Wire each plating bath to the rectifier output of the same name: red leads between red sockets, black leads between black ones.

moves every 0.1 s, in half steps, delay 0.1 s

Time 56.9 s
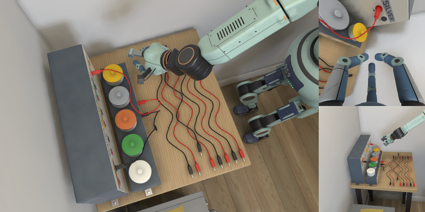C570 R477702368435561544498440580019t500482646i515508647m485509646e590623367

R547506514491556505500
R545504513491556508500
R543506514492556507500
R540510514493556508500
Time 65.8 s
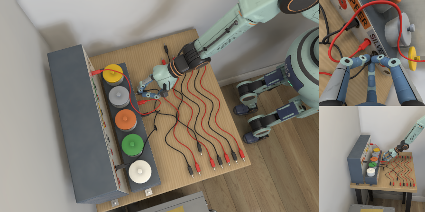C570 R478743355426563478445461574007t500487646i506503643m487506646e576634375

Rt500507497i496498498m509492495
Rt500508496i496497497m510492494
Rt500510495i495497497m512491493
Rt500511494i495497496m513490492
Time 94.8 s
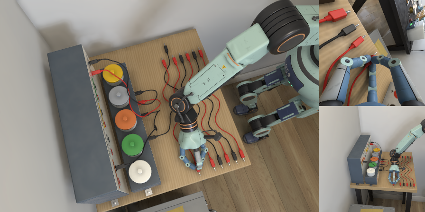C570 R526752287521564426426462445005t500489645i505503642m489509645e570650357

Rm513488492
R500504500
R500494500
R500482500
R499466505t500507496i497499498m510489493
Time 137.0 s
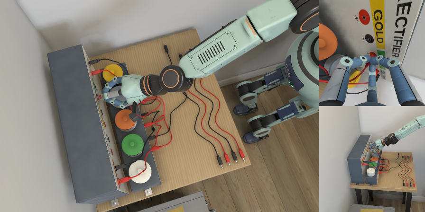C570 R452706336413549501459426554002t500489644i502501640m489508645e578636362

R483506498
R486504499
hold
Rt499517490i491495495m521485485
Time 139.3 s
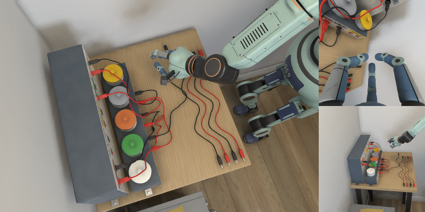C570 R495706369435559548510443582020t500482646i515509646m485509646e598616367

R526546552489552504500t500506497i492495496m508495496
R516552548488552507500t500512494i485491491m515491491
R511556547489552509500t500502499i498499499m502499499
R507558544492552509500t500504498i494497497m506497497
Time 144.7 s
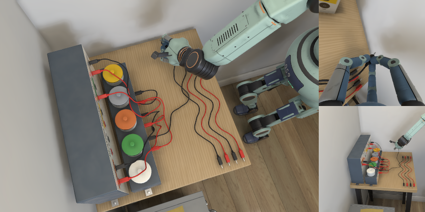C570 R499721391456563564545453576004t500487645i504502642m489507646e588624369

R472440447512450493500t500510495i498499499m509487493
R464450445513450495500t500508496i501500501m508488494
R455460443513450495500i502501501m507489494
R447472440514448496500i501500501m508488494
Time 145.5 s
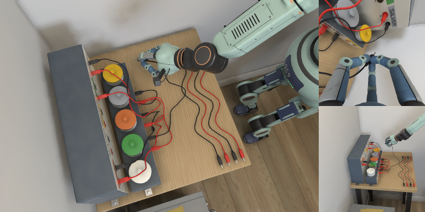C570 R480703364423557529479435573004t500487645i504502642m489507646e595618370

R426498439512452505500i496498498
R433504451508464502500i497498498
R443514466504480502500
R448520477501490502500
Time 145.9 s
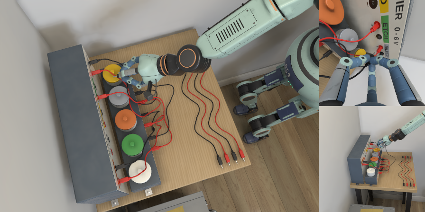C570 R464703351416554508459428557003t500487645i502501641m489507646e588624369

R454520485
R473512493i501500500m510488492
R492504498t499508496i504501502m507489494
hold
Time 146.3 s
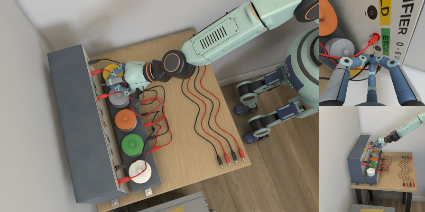C570 R455707347416554504457428554003t500487645i502501641m489507646e581631367

Rm508489494
Rt500505498i501501501m505494497
Rm505494496
hold
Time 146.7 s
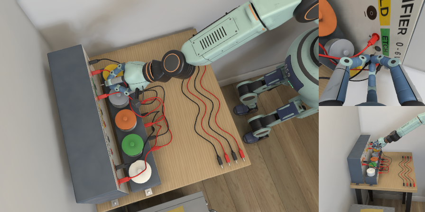C570 R455707347416554504457428554006t500487645i506502643m489507646e581631367

hold
hold
R492500498501498497500
R484500496501494495500
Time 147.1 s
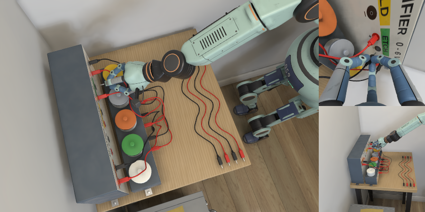C570 R455707347416554504457428554006t500487646i506503643m489507646e581631367

R482500497
R485498497501498497500t500504498i499500500m507495497
R488500495
R488500495
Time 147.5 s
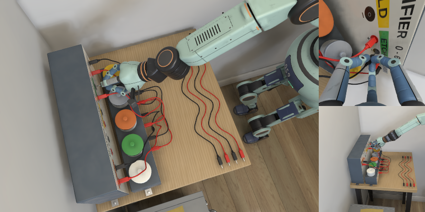C570 R452707347417556502453429552006t500487646i506503643m489508646e579633367

R491500496
Rt500506498i498499499m507494496
Rt500508497i496498498m509493495
Rt500509496i495497497m511492494
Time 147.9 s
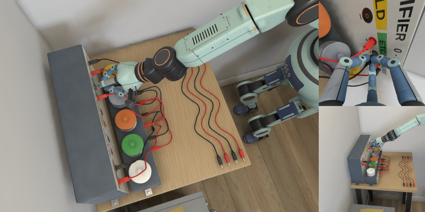C570 R451706346417556502453429552005t500486646i505503643m490508646e578635367

Rt500510495i493496496m512491492
Rt500511495i492495495m514490491
Rt500512494i491495494m515489490
hold
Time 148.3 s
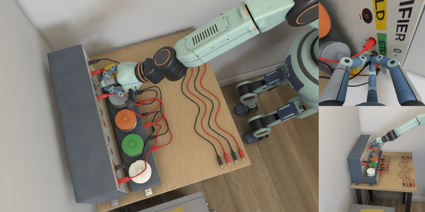C570 R451706346417556502453429552004t500487646i504502643m490508646e578635367

Rt500514493i489494492m517488488
R492502498499500503500t500518490i485491489m522485484
R485504497i485491488m523485483
R484506496t500518490
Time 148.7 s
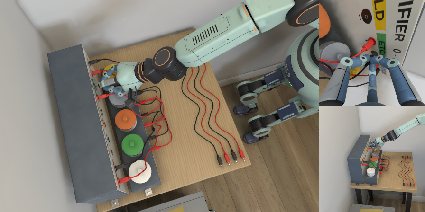C570 R450706346417556502454429552002t500488645i502502642m490508646e578635367

R485506497500502500500m523485483
R485506497
R482508497
R480508498
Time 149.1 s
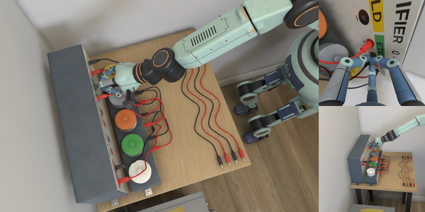C570 R449706345417555503454428553002t500488646i501501640m490507646e577636366

R480506498
hold
R483508498
hold
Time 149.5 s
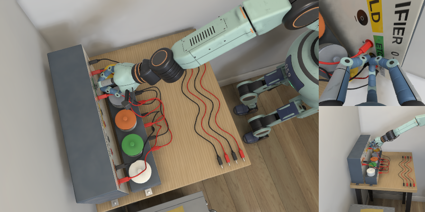C570 R448706345417555503454429553001t500487646i500500639m490507646e576637366

hold
R490508499t500517491i491495494m521487485
R497508502t500509495i500500501m512492492
R501506506500498507500t500500499i510506506m500498499
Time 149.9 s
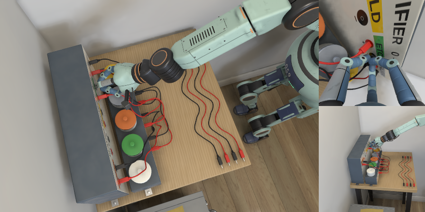C570 R448706345417555503454429553001t500488646i500500639m490507646e576637366

R505508509498494513500t500496501i514508507m496501501
R512508509496492514500i514508507m495500501
R515508510496492514500t500497501i507504503m495500501
R516504507496492516500m498500501
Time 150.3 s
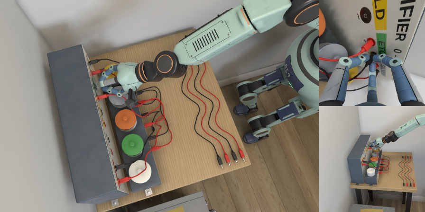C570 R449707346413549499457426552014t500484646i512507646m487508646e577635367

R513504506493490520500
R512506505492486523500m501500500
R510506501494486522500t500506500i495497500m505497500
R506504499495492512500m505497500
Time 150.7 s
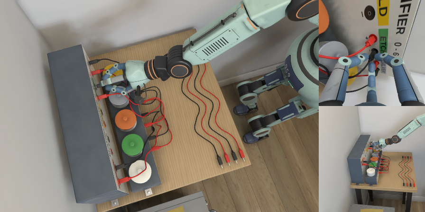C570 R452708348407536491464423552018t500482647i514508647m485508647e578633370

R502502499498496504500t500506500i495497500m505497500
Rt500506499i495497499m506497499
Rt500502499i498499499m503499499
Rt500506496i492495495m508495495
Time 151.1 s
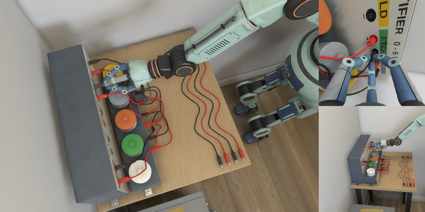C570 R453708348406531486467422553007t500488647i509505647m490506648e577634371

hold
Rt500507497i491495495m509495495
R499500498t500508497i491495495m510495495
R494500497t500509496i489494494m511494494
R488500495t500508496
R484498496t500506497i493496496m508496496
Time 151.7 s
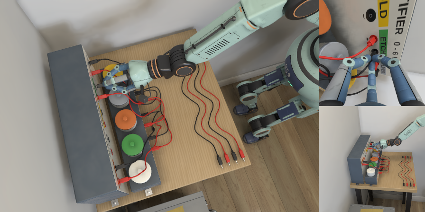C570 R453708348406531486467422552004t500490647i508505646m491505647e577634371

R480498493
R476498491
R476498491
R480498493
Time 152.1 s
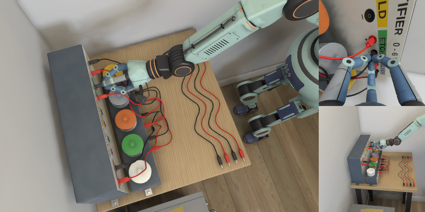C570 R452708347406531486466422552004t500489646i507504646m490504646e577635370

hold
R480498493
hold
R480498493499500503500
hold
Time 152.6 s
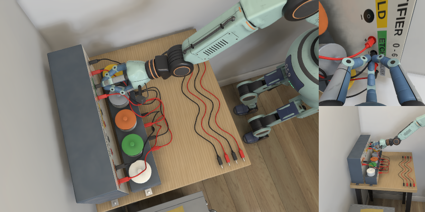C570 R451707347406532486466422552004t500489646i507504646m490503646e577635370

hold
R491500496i494497497
R503502501t500503499i499499499m505500498
R519496505t500496500i505503501m498503500
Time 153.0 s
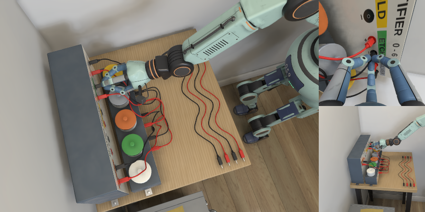C570 R452707347406531486466422553004t500489646i507504646m490504646e577635370

R540484509500496500500t500493500i508505501m494505500
R569470516497486495500t500493500i508505501m493504500
R589466514495476491500
R604478493495466484500
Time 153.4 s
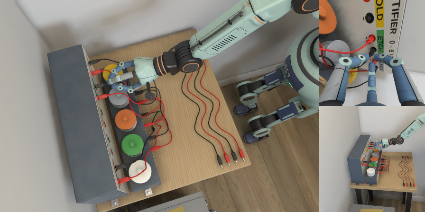C570 R460704349407532482463423552016t500483646i513508647m486508646e582628373

R610494467499458478500
R612504454502454476500
R610508450502454476500
R606514448504452475500
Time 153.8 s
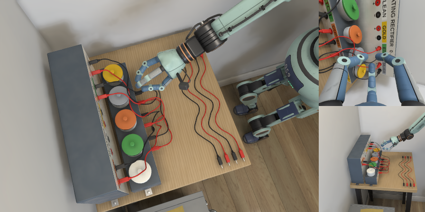C570 R484702343421543457441430539021t500481647i516509647m484509646e596616378

R602518446505450476500
R596528447504448479500
R592536447505446481500t500501500i499499500
R582546446505446481500t500506498i493496497m507496497
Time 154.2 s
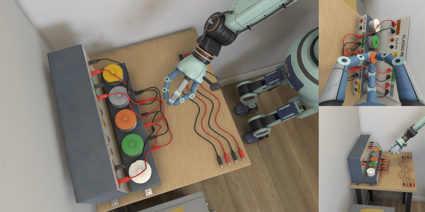C570 R506706331448555435421440511021t500481647i516509647m484509646e601612379

R576554444503446482500t500503500i498499500m503498500
R569560444503446485500t500507497i491495495m509495496
R565564444503446485500t500499501i501501501m498501501
R560568444504446486500i502501501m498501501
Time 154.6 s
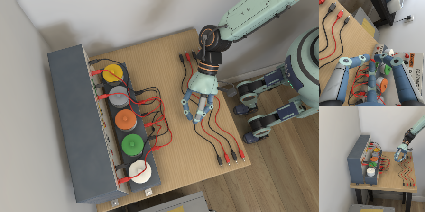C570 R524717319484562423416450477011t500486646i511507645m488507645e594617377

R559570445504448486500
R553568448505454488500
R544564456504462491500m499500501
R529560470501476495500
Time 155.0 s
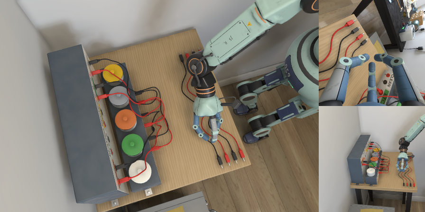C570 R538733307519565426427459446014t500484646i513508646m487508646e583628369

R515554482
R503532494500498500500
hold
hold
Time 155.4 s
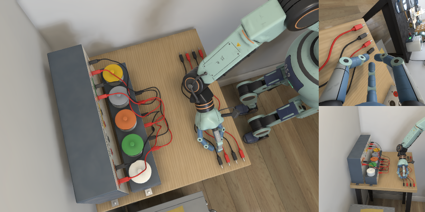C570 R542743302529564429432462437015t500484647i513508646m486508647e577636365

hold
hold
R506506483
R513512467
R514516460
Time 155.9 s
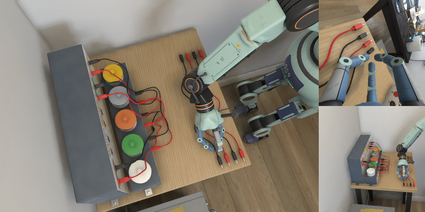C570 R543744301529564429432461438015t500484647i513508646m486508647e577637364

R511516463
R509522476
R505526488500502500500
R499524494500512500500
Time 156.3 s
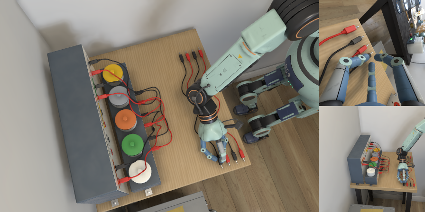C570 R545748294529565429432462437015t500484647i513508646m486508647e577639359

R496518498500520500500m501500500
R496512500500516500500t500504498i496497498m506497497
Rt500507497i491495496m510494495
R497506499t500510496i487493493m514491492
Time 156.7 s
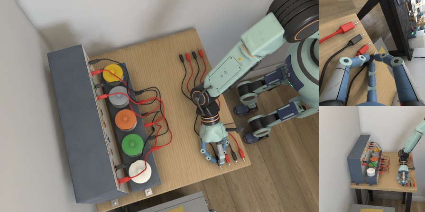C570 R545751293522564427426462445013t500486646i513507646m487508646e576640359

Rt500509495i489494493m513490491
R500504500t500509496m513488491
hold
R500498500i495497497
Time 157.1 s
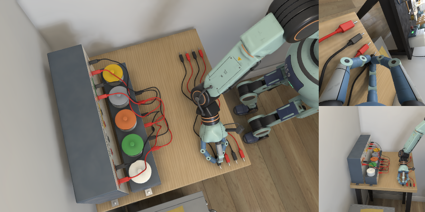C570 R545752293521564426426462445004t500488645i504503641m490509646e576640359

R500488500m512487491
R499472503t500507497i498499500m510488493
R498458508t500506497i502501502m507490494
R495452512
